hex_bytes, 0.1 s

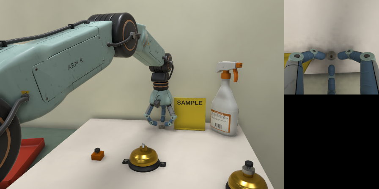R 65 346 856, 0 100 1, -71 -1 70, 35, tips 0 -26 132, 23 12 133, -22 13 132. Base. Camera 362, -1 25 97, 100 4 0

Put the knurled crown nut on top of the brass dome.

801801837800800800C438008228027DB7F47F98127F57F9800800800
